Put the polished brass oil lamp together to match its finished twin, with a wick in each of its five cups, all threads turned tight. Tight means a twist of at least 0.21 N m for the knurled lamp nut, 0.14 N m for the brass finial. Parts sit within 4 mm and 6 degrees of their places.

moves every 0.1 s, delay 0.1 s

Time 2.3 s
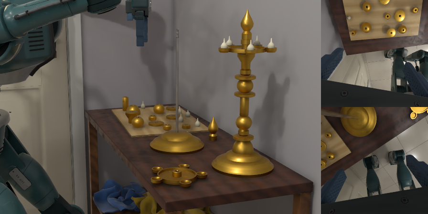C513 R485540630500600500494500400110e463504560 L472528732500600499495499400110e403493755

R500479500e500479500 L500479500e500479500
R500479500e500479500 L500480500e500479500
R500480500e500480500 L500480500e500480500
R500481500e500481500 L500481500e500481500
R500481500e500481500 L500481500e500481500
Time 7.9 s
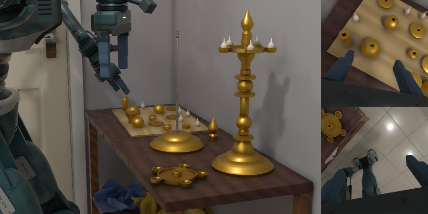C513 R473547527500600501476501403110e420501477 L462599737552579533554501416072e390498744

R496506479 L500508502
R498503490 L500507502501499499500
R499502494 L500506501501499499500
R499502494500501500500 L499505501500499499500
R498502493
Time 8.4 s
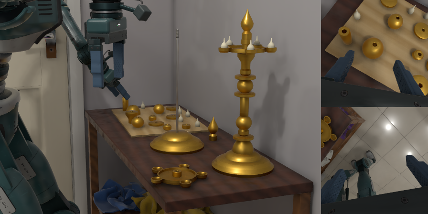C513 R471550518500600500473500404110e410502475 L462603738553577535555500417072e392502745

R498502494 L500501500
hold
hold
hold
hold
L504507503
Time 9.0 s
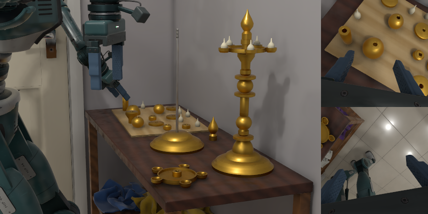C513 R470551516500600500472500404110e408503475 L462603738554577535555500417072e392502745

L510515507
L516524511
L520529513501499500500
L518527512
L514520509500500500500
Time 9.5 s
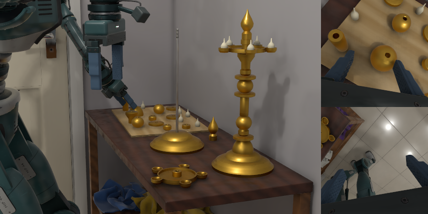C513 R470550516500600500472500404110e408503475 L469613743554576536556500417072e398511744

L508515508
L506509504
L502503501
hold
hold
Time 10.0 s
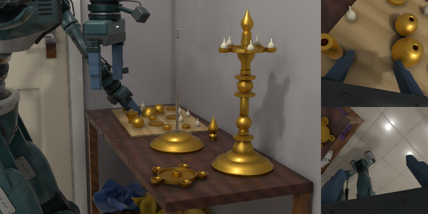C513 R470551516500600500472500404110e408503475 L472619745553577536556500417072e402516743

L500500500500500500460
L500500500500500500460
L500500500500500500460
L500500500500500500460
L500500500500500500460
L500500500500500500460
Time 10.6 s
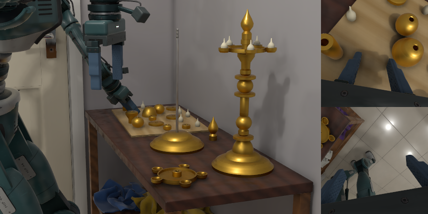C513 R470551516500600500472500404110e408503475 L472619745553577536556500417043e401516743

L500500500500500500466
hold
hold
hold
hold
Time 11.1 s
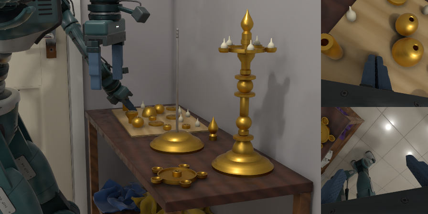C513 R470551516500600500472500404110e408503475 L472619745553577536556500417000e401516743

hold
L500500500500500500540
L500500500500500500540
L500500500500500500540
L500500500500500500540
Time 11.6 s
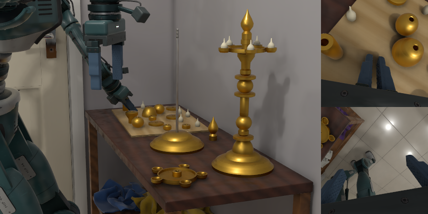C513 R470551516500600500472500404110e408503475 L472619745553577536556500417014e401516743

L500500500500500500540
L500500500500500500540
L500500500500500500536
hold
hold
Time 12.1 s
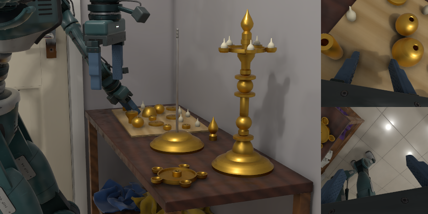C513 R470551516500600500472500404110e408503475 L472619745553577536556500417059e401516743

hold
hold
hold
L498497499
L495492497
L490484493
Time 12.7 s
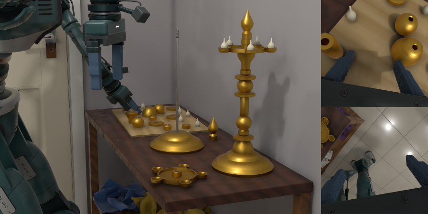C513 R470551516500600500472500404110e408503475 L472618745553577536556500417073e401516744

L484477489
L481473488
L482474489
L487480491
L491488494
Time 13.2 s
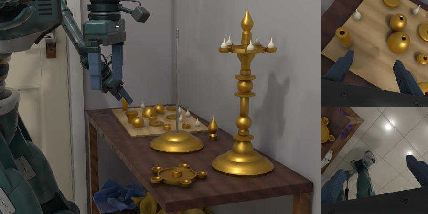C513 R470551516500600500472500404110e408503475 L464606739553577536556500417073e395506745

L495494497
hold
hold
hold
L509500496500503500500
L518500492500506500500
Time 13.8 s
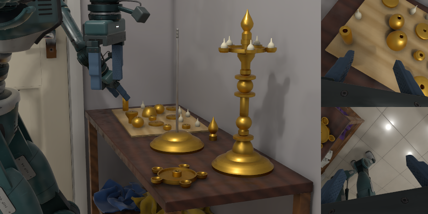C513 R470551516500600500472500404110e408503475 L462603738553577536556500417073e393503745

L527500489500509500500
L532500488500511500500
L527500489500510500500
L517500493500506500500
L508499497
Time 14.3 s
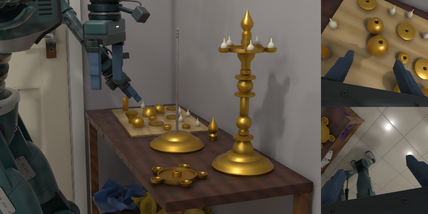C513 R470551516500600500472500404110e408503475 L475604733558577527542500409073e397508745

hold
hold
hold
L505507502500501500500
L511515505
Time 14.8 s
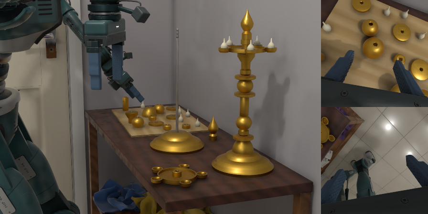C513 R470551516500600500472500404110e408503475 L477604732559577526541500409073e397509745

L518524508
L521529509
L520526508
L515519507
L510512505
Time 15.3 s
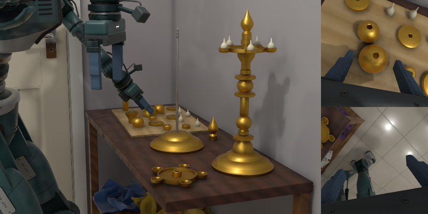C513 R470551516500600500472500404110e408503475 L486616736559577526540500408073e404519743

L506507502
L503503501
hold
L500500500
L500500500499500500460
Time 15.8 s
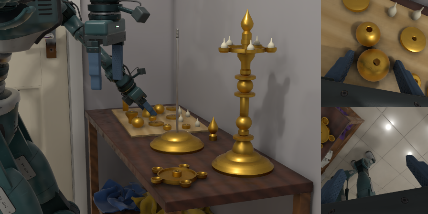C513 R470551516500600500472500404110e408503475 L489619738559577526540500408073e407523742

L500500500499500500460
L500500500500500500460
L500500500500500500460
L500500500500500500490
L500500500500500500490
L500500500501500500490
hold
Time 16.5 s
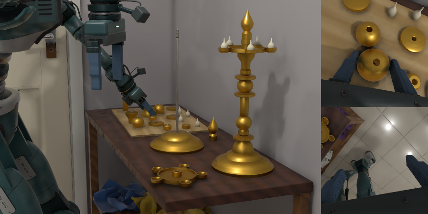C513 R470551516500600500472500404110e408503475 L489619737559577525540499408057e407522742

hold
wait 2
L499489500
L500477497
L503463490500501499500
L505456479500503499500
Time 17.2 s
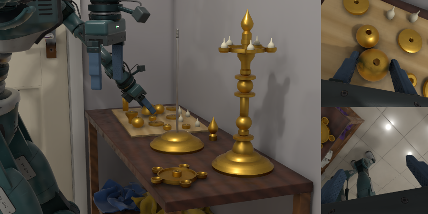C513 R471550516500600500472500404110e408503475 L489615737559577526540500408057e405520743

L507453472500505500500
L508455467500506500500
L509456465500507500500
L509456464500507500500
L509456464500506499500
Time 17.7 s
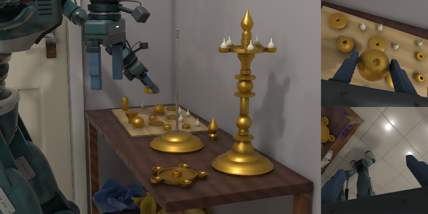C513 R470551516500600500472500404110e408503475 L492591722561577520532500405057e402511744

L509456464500506499500
L509456464500506500500
L509456465500506500500e515498499
L509456465500507500500
L509456465500507499500
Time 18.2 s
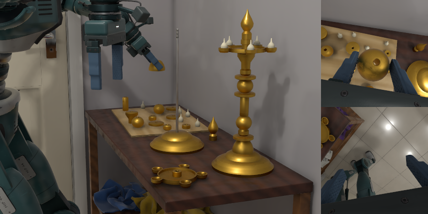C513 R470551516500600500472500404110e408503475 L497568703563577513521500402057e406510744

L508457464500506500500
L508456464500506500500
L509456465500506500500
L509457464500506499500
L510459461500506499500
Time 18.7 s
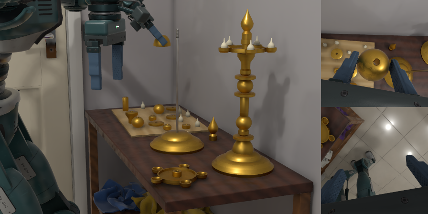C513 R470551516500600500472500404110e408503475 L502544684564577506509500400057e421511741

L511463458500507500500e544493480
L511470454500507500500e545490475
L512477450500507499500
L512487448500507499500
L512496450500506500500
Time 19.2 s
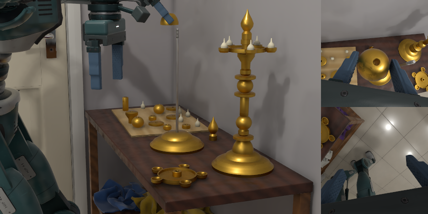C513 R470550516500600500472500404110e408503475 L508527661564577498497500400057e445508729

L509500460499505500500
L506502473
L503501487500502499500
L501501496500501500500
hold
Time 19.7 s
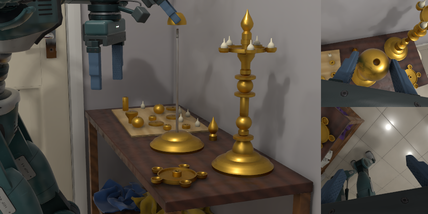C513 R470551516500600500472500404110e408503475 L513526643564577493489500401057e458508716

hold
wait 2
L500500499
L500502499
L500504498
L500505498
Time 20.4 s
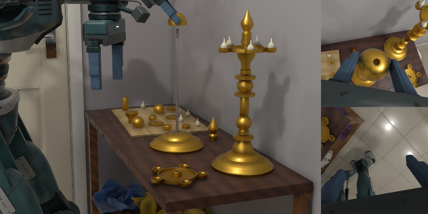C513 R470551516500600500472500404110e408503475 L513527643564577493489500401057e458509716

L500505498
L500505499
L500505500
L500505500
L500504500
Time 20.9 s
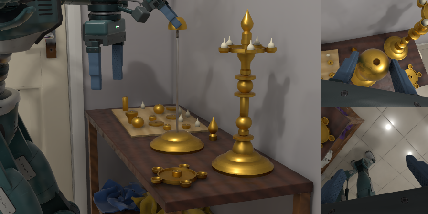C513 R470551516500600500472500404110e408503475 L513530642564577493489500401057e458510715

hold
hold
hold
L499506500
L499515500
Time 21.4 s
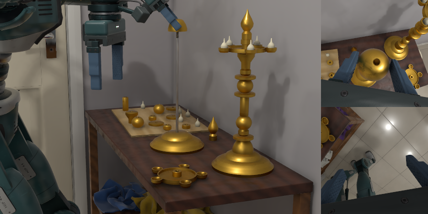C513 R470551516500600500472500404110e408503475 L513531642564577493489500401057e458511716

L500527500e495511505
L500537500e493516506
L500545501e492521504
L499549500e491523504
L499550500e491523502
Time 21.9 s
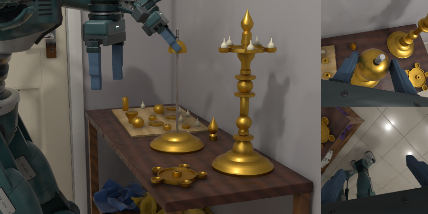C513 R470551516500600500472500404110e408503475 L513550642564577493489500401057e455518717

L499550500e491523501
L500550500e492522499
L500550500
L499550500
L499551500
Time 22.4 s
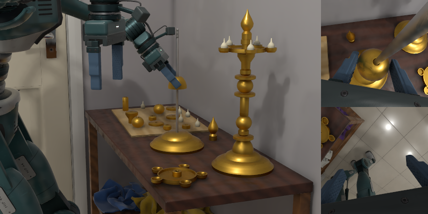C513 R470551516500600500472500404110e408503475 L513577642564577493489500401057e451530717

L500550500499500500500e493520494
L500549500e494518493
L499542500
L499533500
L500522500
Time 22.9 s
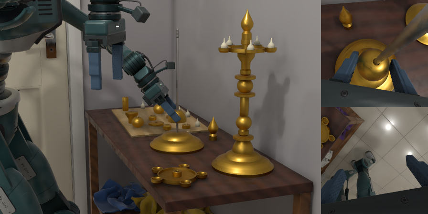C513 R471550516500600500472500404110e408503475 L513602642564576493489499401057e447541713

L500512500
L500504500
hold
hold
L500500500
L500502500
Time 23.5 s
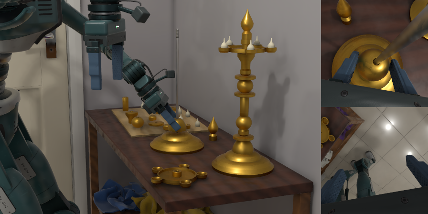C513 R470551516500600500472500404110e408503475 L513607642564576492489499401057e446544712

L500504500
L500505500
L500505500
L500504500
L500504500
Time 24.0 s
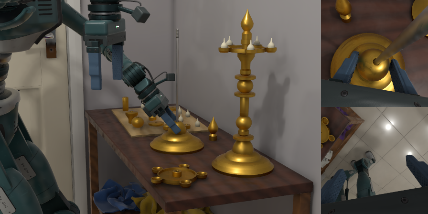C513 R470551516500600500472500404110e408503475 L513610642564576492489499401057e445545711

L500500500
hold
hold
hold
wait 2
L500500500500500500515
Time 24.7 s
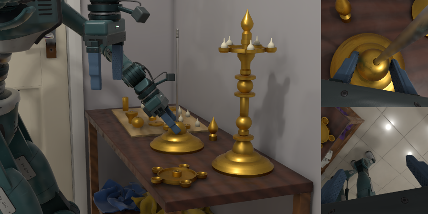C513 R470551516500600500472500404110e408503475 L513610642564576492489499401057e445545711

hold
hold
hold
hold
hold
L494493501
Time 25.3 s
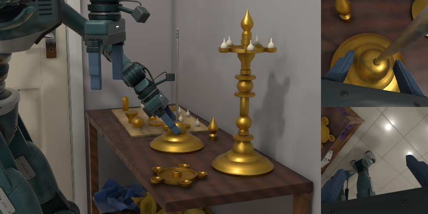C513 R470551516500600500472500404110e408503475 L513610642564576492489499401072e445545711

L487485502
L479476505501499500500
L474472509501497500497
L477480518500491500500
L484492526500485501500e489498511
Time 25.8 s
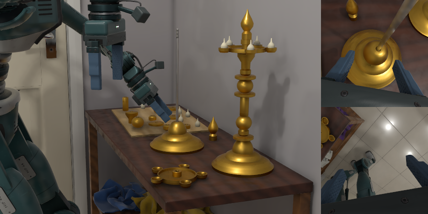C513 R470551516500600500472500404110e408503475 L503599645564576495492500400069e442543716

L489500530500482501500e491500508
L492503531500481500500e491501507
L492504531500481500500
L492504531501482500500
L492504530501482500500
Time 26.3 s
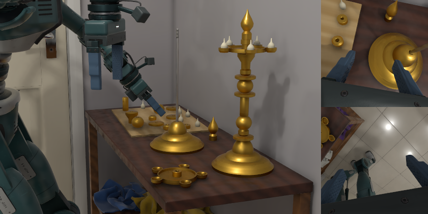C513 R470550516500600500472500404110e408503475 L498599661562577516525499403069e437543721

L492504530500482500500
L492504530500482500500
L491504530500482501500e493499505
L491504530500482500500e494498505
L491504530500482500500e493498505
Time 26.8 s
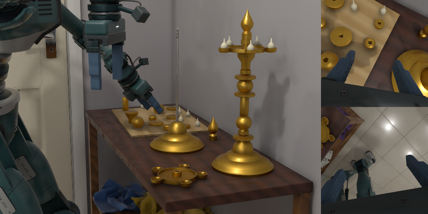C513 R470550516500600500472500404110e408503475 L493601677553577535555500417069e432544724

L491504529500482500500
L492503528501483500500
L492503522501487501500
L495502516500490501500
L497502510500494500500
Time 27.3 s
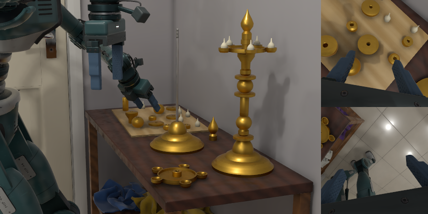C513 R470551516500600500472500404110e408503475 L488603691541577549577500436069e428543726

L498501506500496500500
L499500504
L499500503500498500500
hold
hold
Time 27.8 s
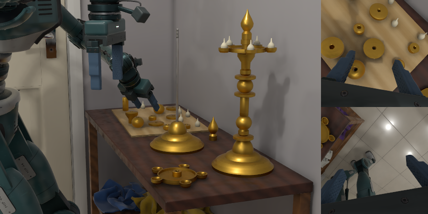C513 R470551516500600500472500404110e408503475 L487604694538577552581500441069e427543727

L500500500
hold
L501501501
L504507504
L507514509
L511523515
L514528518e501502498
L513526516e503502498
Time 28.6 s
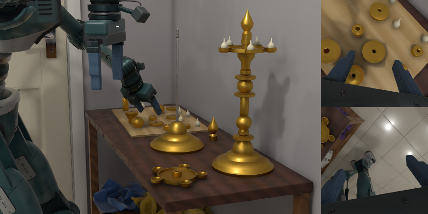C513 R470551516500600500472500404110e408503475 L490609697538577552581500441069e426544726

L511519512
L507512508
L504507505
hold
hold
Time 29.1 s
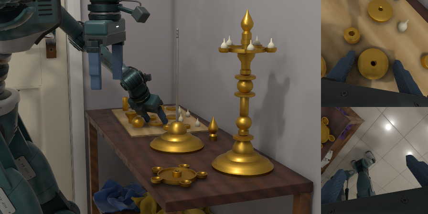C513 R470550516500600500472500404110e408503475 L495619703538577552581500441069e427545725

hold
L500500500500500500460
L500500500500500500460
L500500500500500500460
L500500500500500500460
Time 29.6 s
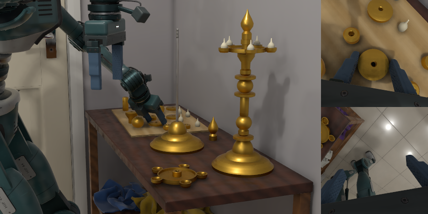C513 R470551516500600500472500404110e408503475 L495619703538577552581500441056e427545725

L500500500500500500490
L500500500500500500490
L500500500500500500490
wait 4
L500490500
L500478499500501499500
L500464494500504499500
L500456487500507500500
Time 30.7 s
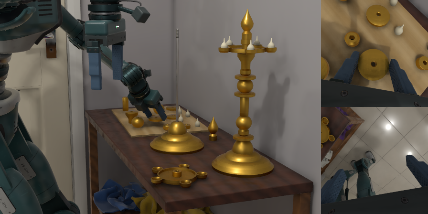C513 R470551516500600500472500404110e408503475 L495613703539577551580500440056e427544727

L501452480500510500500e503483508
L501452476500512500500e506483506
L501452475501513500500e507485504
L501453474501513500500e508487503
L501452474500513500500
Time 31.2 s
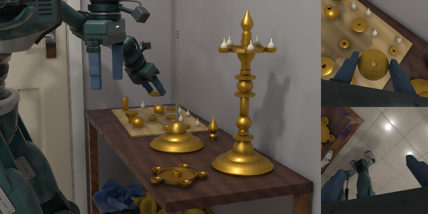C513 R470550516500600500472500404110e408503475 L495587692548577542566500425056e428535731

L501453474500513500500
L501452474500513500500
L501453474500513500500
L501453474500513499500
L500453474500513499500e519485494
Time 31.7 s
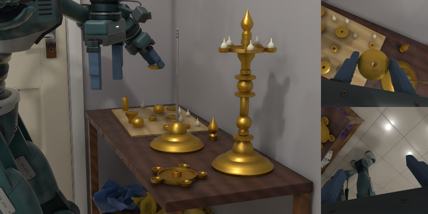C513 R470551516500600500472500404110e408503475 L496562677557577529546500411056e434529731

L500452474500513500500e522482492
L501452474500513500500e523482489
L502453473500514500500e523476489
L504455471500514500500e523464490
L510460467500516500500e522462487
